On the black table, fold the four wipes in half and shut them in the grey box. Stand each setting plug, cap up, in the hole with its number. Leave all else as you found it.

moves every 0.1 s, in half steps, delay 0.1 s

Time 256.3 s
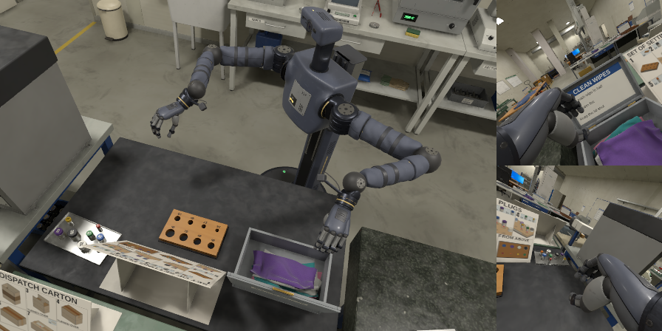C550 R430731479474590466420460455030t515524625i521569626m504569625r488570622l473572609e472707587 L572731366470590468531540586030t514476624i521431625m504431625r487431621l472429609e669702432

R503500495 L531500495500494500500 B500500490
R502500497500498500500 L530500497 B500500491
R502498497 L525500496500496500500 B500500492
R502500497 L523500497500496500500 B500500493
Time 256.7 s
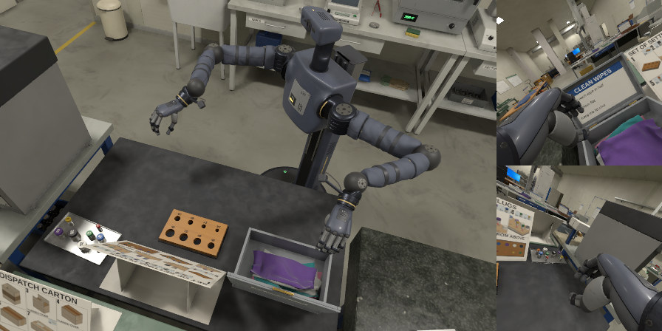C550 R428731483473590466419460457030t515524625i521569626m504569625r488570622l473572609e473707590 L573731365471590468531540586030t514476624i521431625m504431625r487431621l472429609e670701434

R501500494 L520500498500496500500 B500500494
R501500494 L517500498 B500500495
R503500495 L514500499500498500500 B500500496
R503500495500498500500 L512498500500498500500
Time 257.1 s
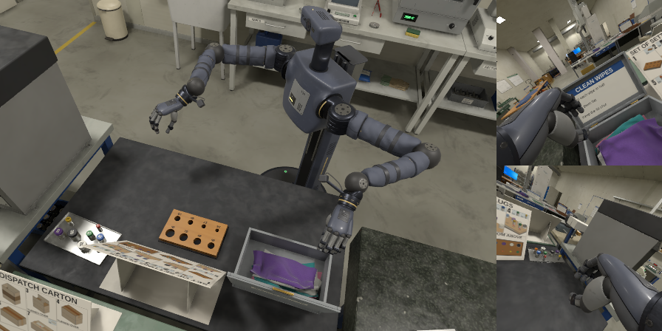C550 R428731485473590467418460458030t515524625i521569626m504569625r488570622l473572609e474707591 L574731365471590468530540587030t514476624i521431625m504431625r487431621l472429609e670700435

R503500495 L512498500500498500500 B500500499
R501500494 L510500499
hold
R502498497 L504500500
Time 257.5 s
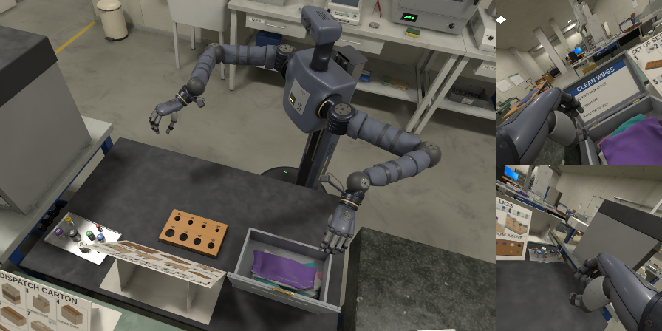C550 R428731484473590466419460458030t515524625i521569626m504569625r488570622l473572609e474707591 L576731365471590468529540587030t514476624i521431625m504431625r487431621l472429609e670700437

hold
hold
R500500500
hold
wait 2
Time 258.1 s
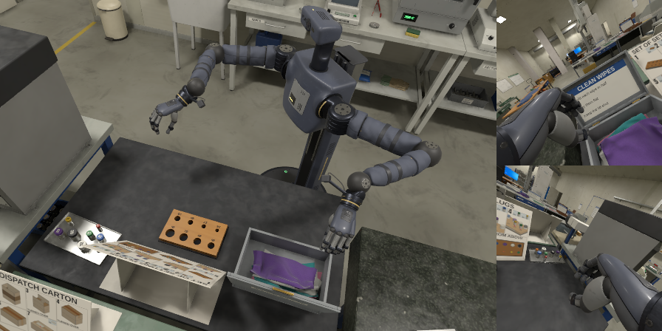C550 R428731484473590466419460458030t515524625i521569626m504569625r488570622l473572609e474707590 L576731365471590468529540587030t514476624i521431625m504431625r487431621l472429609e671700437

L488486493501500498500
L476470486503498495500
L463460476505498491500
L454454471506498490500
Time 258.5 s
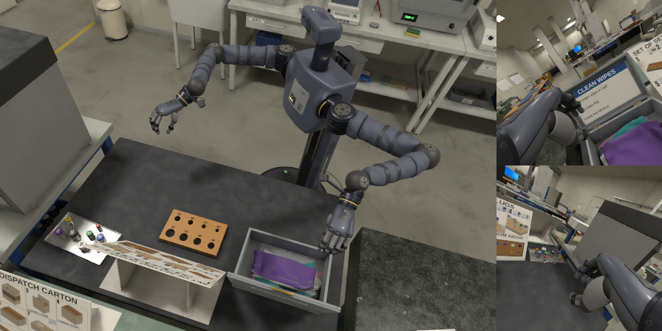C550 R428731484473590466419460458030t515524625i521569626m504569625r488570622l473572609e474707590 L573727363474591469529538588030t514476624i521431625m504431625r487431621l472429609e668699434

L450450466508498491500
L449452461508498491500
L448458458508496491500
L449466456508496491500
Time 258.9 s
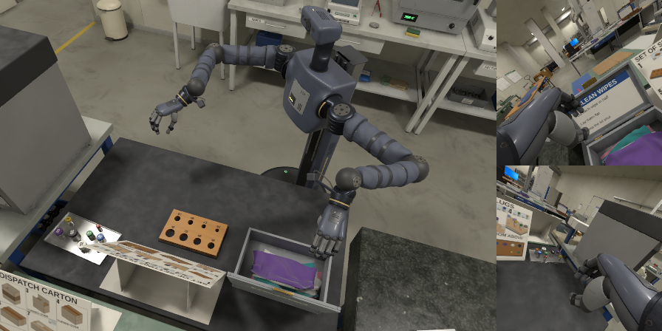C550 R428731484473590466419460458030t515524625i521569626m504569625r488570622l473572609e474707590 L562717355481595475531530590030t514476624i521431625m504431625r487431621l472429609e654701421

L453478454508498491500
L454486452508498491500
L453492449507498492500
L452496447507496492500
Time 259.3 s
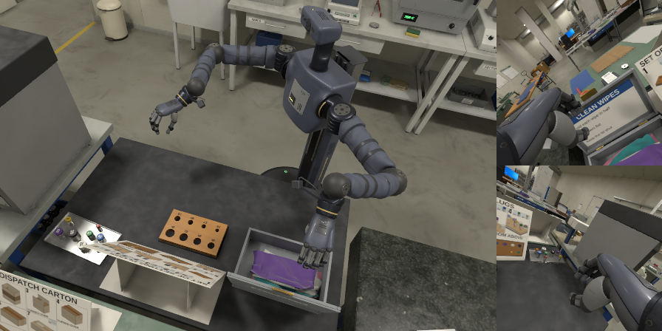C550 R428731484473590466419460458030t515524625i521569626m504569625r488570622l473572609e474707590 L552713345488598482531521593030t514476624i521431625m504431625r487431621l472429609e634706410

L454500443508496491500
Re498500499 L455502442510498492500e401490486
L459502439508498493500
L464504439506496494500
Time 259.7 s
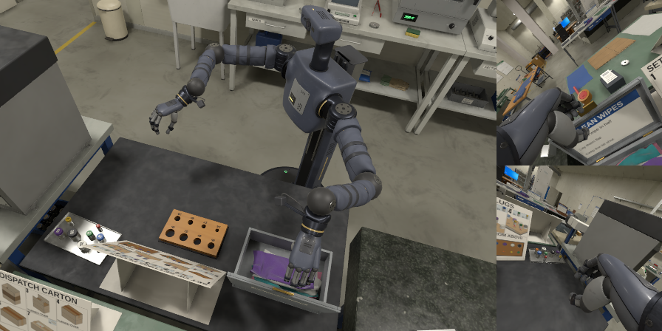C550 R428731484473590467419460458030t515524625i521569626m504569625r488570622l473572609e474707590 L542713333494599489530512595030t514476624i521431625m504431625r487431621l472429609e611706405

L469506450505498496500
L477504461502498497500
L490500478499498497500
L500498493
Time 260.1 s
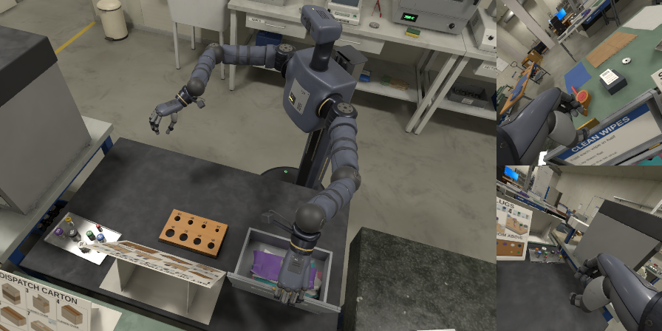C550 R428731484473590466419460458030t515524625i521569626m504569625r488570622l473572609e474707590 L536714323498600494530506595030t514476624i521431625m504431625r487431621l472429609e592701406

hold
hold
hold
hold
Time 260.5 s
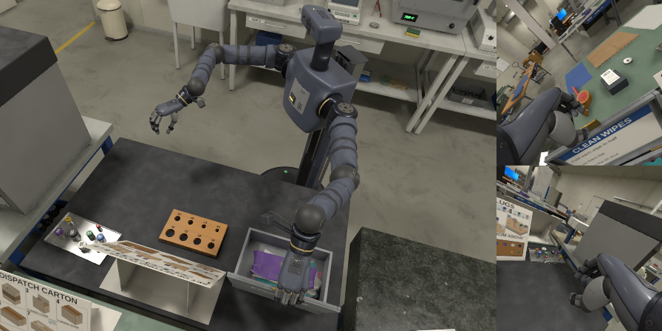C550 R428731484473590466419460458030t515524625i521569626m504569625r488570622l473572609e474707590 L536714323498600493529507595030t514476624i521431625m504431625r487431621l472429609e591700406

L500506500503500499500t501497500i500502500l500501500
L501510498507500500500t501491499i500505499m500502500r500502500l500502500
L501514498510500499500t501495499i500503499m500501500
L500516500509500496500t501484496i500509498m500505499r500504500l500503500
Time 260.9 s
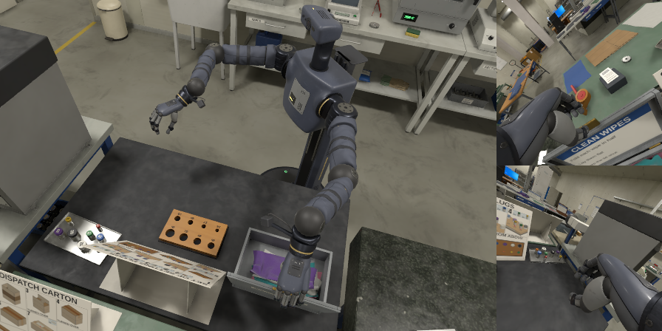C550 R428731484473590466419460458030t515524625i521569626m504569625r488570622l473572609e474707590 L536716323499600497529503596023t515470624i521434625m504432625r487432621l472430609e589699406

L500516500509500496500t500499500i500500501m500501500
L500514500506500497500t501490497i500505499m500503499r500503500l500503500
L502512501t499507503i500498501m500502501
L502514501t500501501i500502500m500501500r500505500l500505500
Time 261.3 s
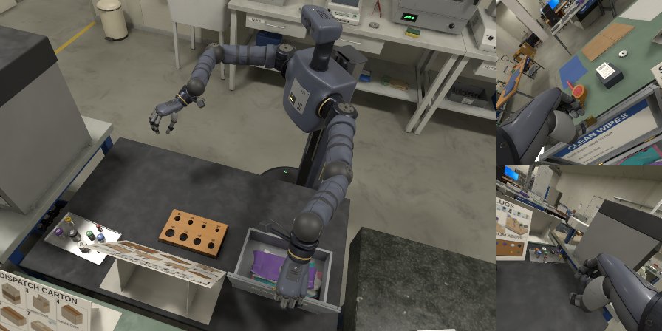C550 R428731484473590466419460458030t515524625i521569626m504569625r488570622l473572609e474707590 L536719323501600503529497596011t516463622i521439624m504435624r488435621l472433609e585697408

L501516498502500501500
L501512498t500495498i500504499m500502499r500502500
L501508503t500494498r500503500l501503500
L501506503t501493498i500503499
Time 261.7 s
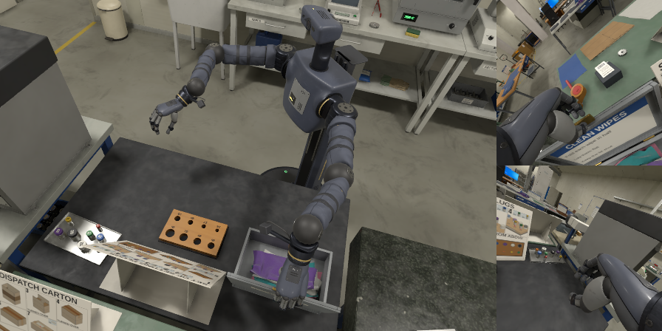C550 R428731484473590466419460458030t515524625i521569626m504569625r488570622l473572609e474707590 L537722323501600503530496595011t515465623i521441624m504437624r488439621l472437609e586699407

Lt501494499m500501500
Lt501494499i500502500m500501500l500501500
L499504497t501493498i500503499m500502500
Lt501492498i499504499m500502500r500501500l500501500
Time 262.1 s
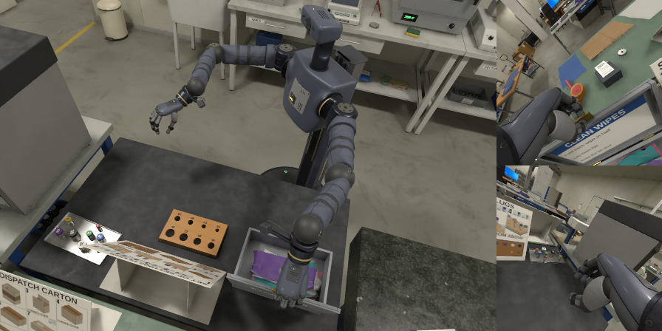C550 R428731484473590466419460458030t515524625i521569626m504569625r488570622l473572609e474707590 L537722323501600503529497595006t516461622i521442624m504438624r488442621l473440609e587700407

Lt501491497i499505498m500503499r500502500l500502500
L501500505497500501500t501490497i499506499
L504498516495500501500t501490496i500507498m500502499
L508496526492500502500t502488496i500508498m500502500r500503499l500501500
